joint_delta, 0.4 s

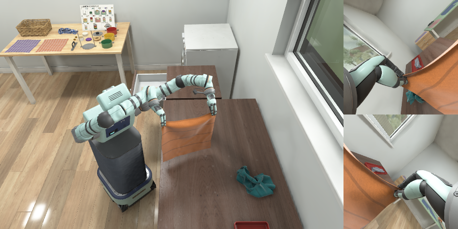R joints 153 17 -78 74 123 -138 148, 489 137 1165, 42 -12 -90, 87 -24 44, 0, tips 13 34 105, 17 44 106, 3 39 105. L joints 115 98 -67 79 137 -69 4, 613 403 1166, 39 -19 -90, -81 39 -43, 0, tips 11 -31 105, 15 -40 104, 3 -40 106. Torso joints 120. Base. Camera 1271 -419 2169, -56 44 -70, 64 77 -3

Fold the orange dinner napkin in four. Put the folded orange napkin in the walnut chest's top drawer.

R502499499500503499502500t501517494i499489496m501495497 L500503500502501501499500t503484494i502509497m501506496 B548507399
